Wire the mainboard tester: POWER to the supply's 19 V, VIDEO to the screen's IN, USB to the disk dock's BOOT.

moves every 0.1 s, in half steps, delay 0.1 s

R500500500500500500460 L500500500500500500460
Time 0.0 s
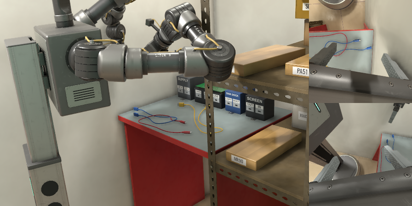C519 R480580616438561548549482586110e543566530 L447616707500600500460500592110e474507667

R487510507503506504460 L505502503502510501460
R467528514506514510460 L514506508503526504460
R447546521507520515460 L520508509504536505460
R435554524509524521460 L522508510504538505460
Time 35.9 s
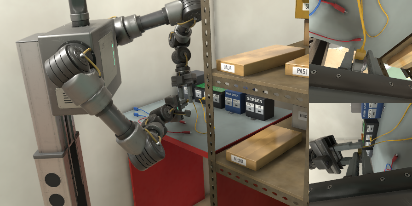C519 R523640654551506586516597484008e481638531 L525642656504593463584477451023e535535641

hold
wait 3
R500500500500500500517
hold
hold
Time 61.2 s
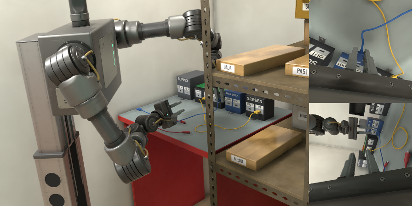C519 R517638637568498573529592476025e470645524 L569654680512599505423507563016e537551631

L545554509520528493500
L541540513517522493500
L529524514512514495500
L514510508
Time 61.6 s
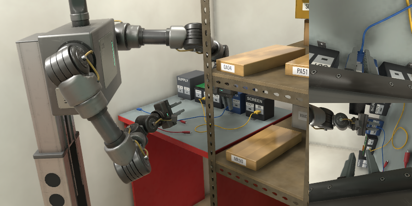C519 R517638637568498573529592476025e470645524 L578664683518597515436500577016e536563628

hold
hold
hold
hold
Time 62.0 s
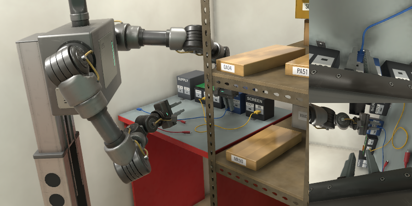C519 R517638637568498573529592476025e470645524 L579665683519597516437500577016e536565628

hold
L507502504500502500500
L514502508
L515502510
L513500509
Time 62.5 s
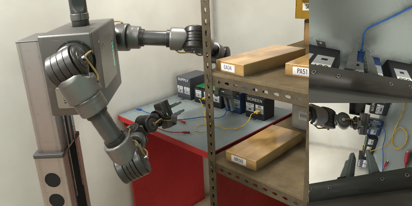C519 R517638637568498573529592476025e470645524 L580665684519597516437500578016e536566630

L510500508
L508500507
L508502507
L510502508
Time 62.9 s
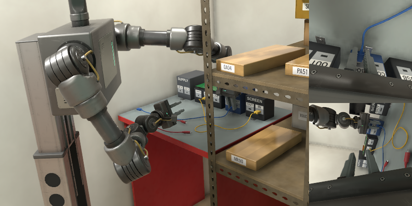C519 R517638637568498573529592476025e470645524 L582665686519597516437500578016e537566633

L510502510
L510502510
hold
hold
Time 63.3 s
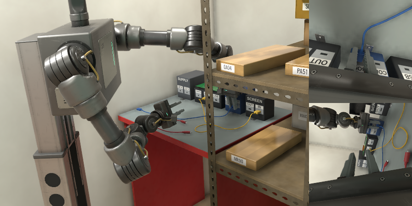C519 R517638637568498573529592476025e470645524 L584665687519597516437500578016e537567635

hold
L503502504500500500500
L500502500
L498500499
hold
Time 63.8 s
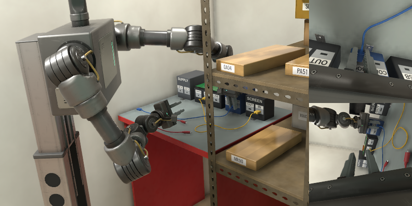C519 R517638637568498573529592476025e470645524 L584665687519597515437500578016e537566635

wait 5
L496500498
hold
hold
L498498499500500500500
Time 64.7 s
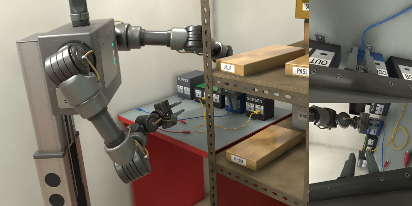C519 R517638637568498573529592476025e470645524 L584665687519597516438500578016e537566634

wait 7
L498498499500500500515
hold
hold
hold
hold
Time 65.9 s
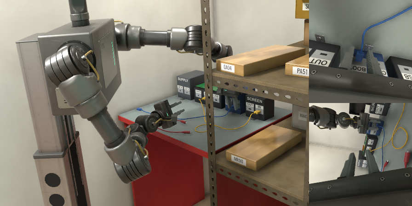C519 R517638637568498573529592476025e470645524 L583665687519597516438500578031e537566634

L497484496
L492460493
L477444501499492502500
L458446518501480503500
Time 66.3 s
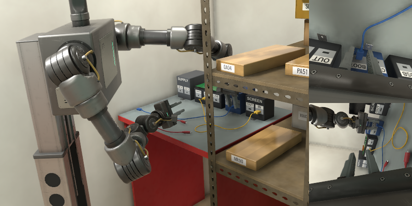C519 R517639637568498573529592475025e470645524 L583661686519597515438500578031e537564632

L440462538504470502500
L427480554504466502500e501476503
L419490561502464501500
L412496561503462504500
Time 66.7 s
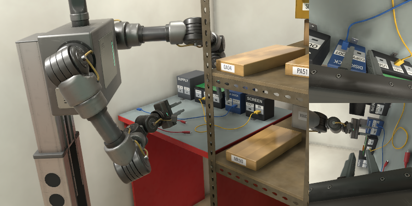C519 R517638637568498573529592476025e470645524 L571653693515597520424498565031e537557630

L409500557504462502500
L409500553504462502500
L409502550504462502500e503500527
L408504548504462502500e503502531
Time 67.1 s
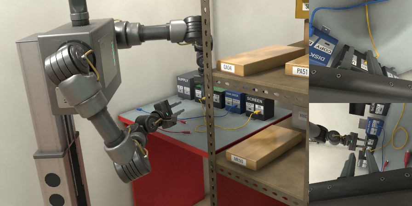C519 R517638637568498573529592476025e470644524 L552652705508597525409496542031e537557634

L407504545504462502500e503504531
L406502542504462502500e503508531
L406504538504464500500e503508536
L404504534504464500500
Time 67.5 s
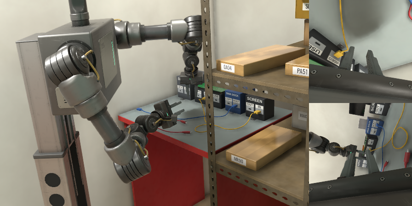C519 R517638637568498573529592476025e470645524 L533653714499596528401495515031e538557641

L402504533504462500500
L404504530504462500500
L405504528503462499500
L402504524503462499500
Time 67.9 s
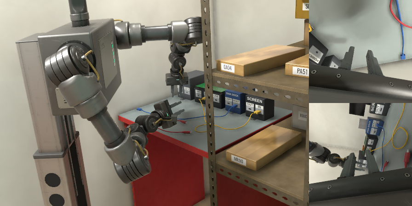C519 R517638637568498573529592476025e470645524 L513654721492595530401495488031e538560649

L402506521504462500500e494516556
L403506520504462500500e491514561
L403508515503462499500
L405512512503464499500
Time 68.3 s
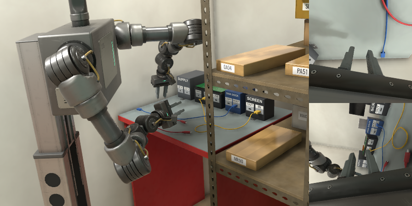C519 R517638637568498573529592476025e470645524 L492655726484594529408497461031e537563662

L407516511503464499500
L413518509503466499500
L429524509503470499500
L448528508503476499500
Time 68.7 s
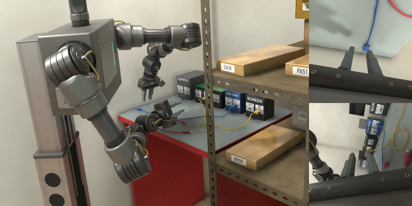C519 R517638637568498573529592476025e470645524 L473658729478594526421499438031e533570676

L470522504501484498500
L487510502
L498502499500498500500
hold
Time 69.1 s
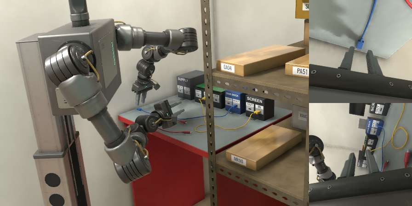C519 R517638637568498573529592475025e470645524 L465663730476594524430500429031e530575682

hold
L496510503
L493526508
L492534510
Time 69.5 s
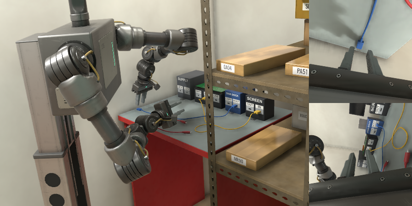C519 R517638637568498573529592476025e470645524 L465664730476594524430500429031e530576681

L494536511e492526507
L495530509
L494524506
L495514504
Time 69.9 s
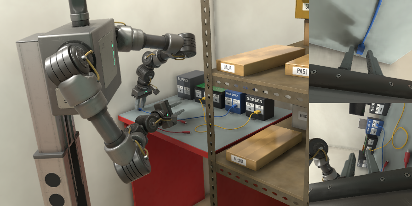C519 R517638637568498573529592476025e470645524 L464671732475594524430500429031e528582683

hold
hold
L501498498500500500469
hold
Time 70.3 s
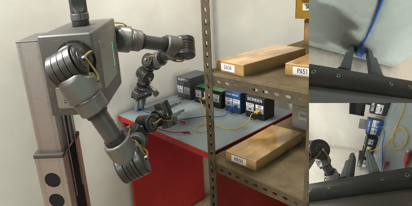C519 R517638637568498573529592476025e470645524 L463673732475594524430500429031e527583683

hold
L500500500
hold
hold
L508490502500508500500
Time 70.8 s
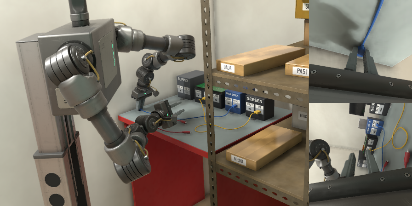C519 R517638637568498573529592476025e470645524 L463673732475594524430500429016e528583683

L516478504502516501500
L519472503501520503500
L521470503499522502500
L533458502500526500500
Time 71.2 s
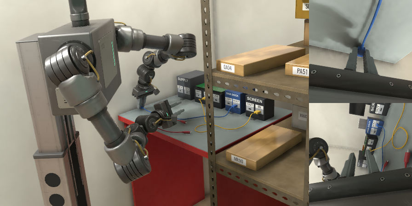C519 R517638637568498573529592476025e470645524 L466669733477594526424499436016e529581681

L545446504500532500500
L565446502500536500500
L582454500500538500500
L593464496500540500500e523448446
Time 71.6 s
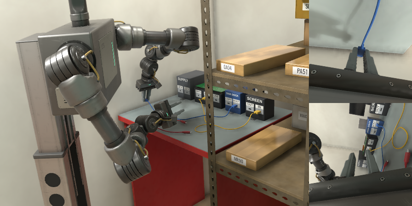C519 R517638637568498573529592476025e470645524 L475659734483594531411499454016e533572677

L595472493498540499500e520456447
L595480488498540499500e515472444
L595486484500540500500e512478440
L595490481500540500500
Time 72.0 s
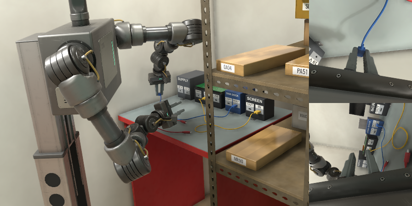C519 R517638637568498573529592476025e470644524 L495653732493594533402499482016e536563665

L592492478500540500500
L590496474499540497500
L589502471499540497500
L586506467500540500500
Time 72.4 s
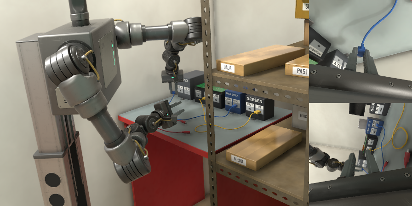C519 R517638637568498573529593476025e470645524 L515651728503594534401499511016e538560654

L584510464500540500500e501502457
L583514461498540499500e501502464
L579516459498540499500e500506466
L577520460500540500500e497508471
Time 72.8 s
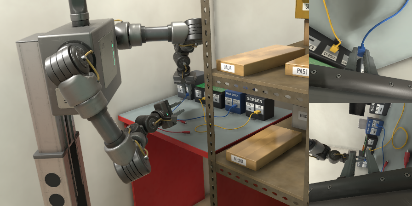C519 R517639637568498573529592476025e470645524 L533653720513594531408499539016e538561645

L575524459501540498500e497514471
L573528462499540497500
L570528468498538499500
L559526484500532500500
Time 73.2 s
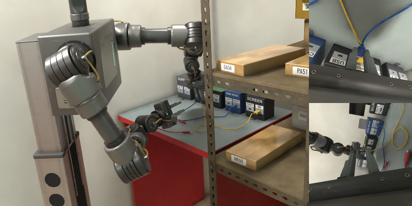C519 R517639637568498573529592476025e470645524 L549658712522594526423500564016e538564639

L547522498500526500500
L527512505
hold
hold
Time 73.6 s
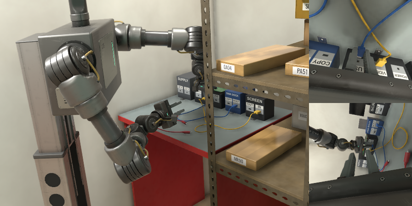C519 R517638637568498573529592476025e470645524 L559663710525594522437499577016e538568641

hold
L501498498500502500500
L502500501
L507500504
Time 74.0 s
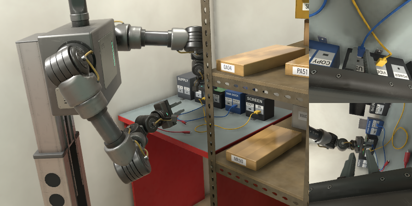C519 R517638637568498573529592476025e470645524 L559663710526594522437500577016e538568641

L513498509
L515498510
L511498508
L508500507
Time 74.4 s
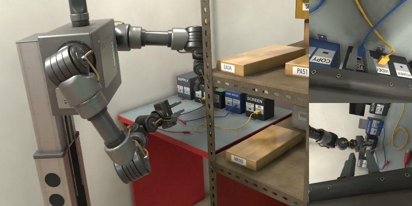C519 R517638637568498573529592476025e470645524 L561663712526594521437500578016e538568643

L508500507
L510500508
L510500508
L510500508501500498500
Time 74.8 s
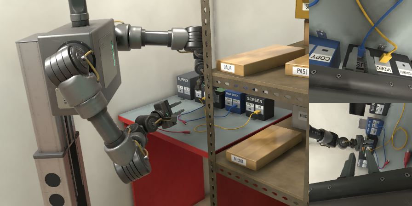C519 R517638637568498573529592476025e470645524 L563663713526594521437500578016e538568644

L511500508
hold
hold
L502500501
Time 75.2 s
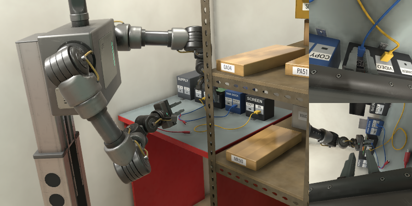C519 R517638637568498573529592476025e470645524 L564663714526594521437500578016e538568646

L498500499500500500500
hold
hold
hold
L499500497500500500515
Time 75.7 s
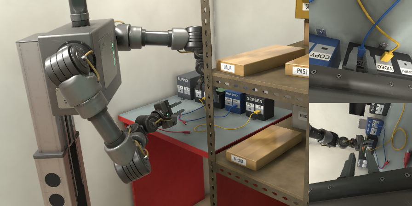C519 R517638637568498573529592476025e470645524 L564663714526594521437500578016e538568645

hold
hold
hold
L496486498e502482501
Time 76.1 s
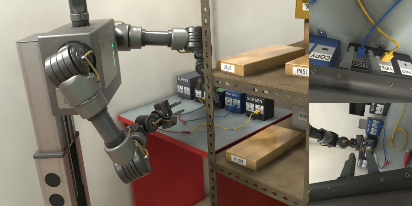C519 R517638637568498573529592476025e470645524 L564663714526594521437500578031e538568645

L489460492
L481446485495494502494
L473450478488482505500
L467462473482472508500
